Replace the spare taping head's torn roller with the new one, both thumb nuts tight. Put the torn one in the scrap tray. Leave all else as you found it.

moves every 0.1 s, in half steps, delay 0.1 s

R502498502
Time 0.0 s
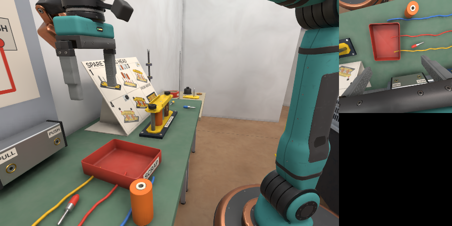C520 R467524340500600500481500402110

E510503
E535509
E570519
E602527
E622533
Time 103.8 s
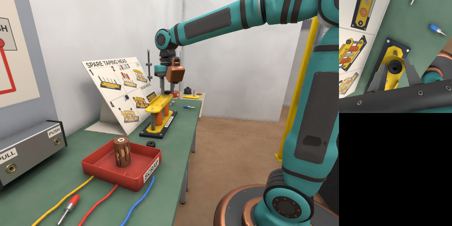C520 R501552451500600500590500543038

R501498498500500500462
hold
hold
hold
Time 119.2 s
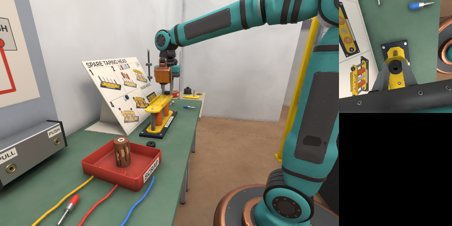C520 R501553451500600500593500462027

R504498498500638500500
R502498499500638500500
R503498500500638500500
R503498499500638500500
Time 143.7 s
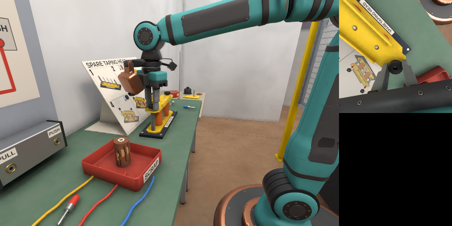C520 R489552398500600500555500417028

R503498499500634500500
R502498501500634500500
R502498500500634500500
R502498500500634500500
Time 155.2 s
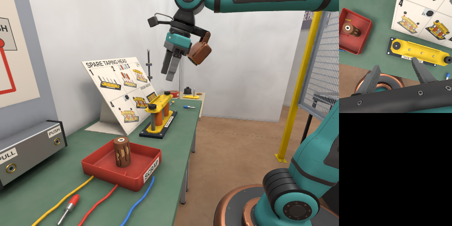C520 R501524396470595507475485596070

hold
hold
hold
hold
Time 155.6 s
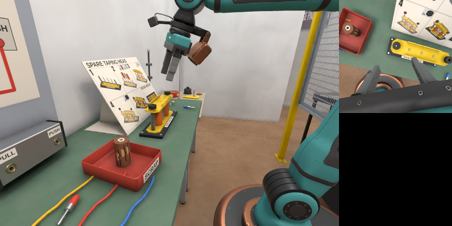C520 R501524396470595507475485596070

done
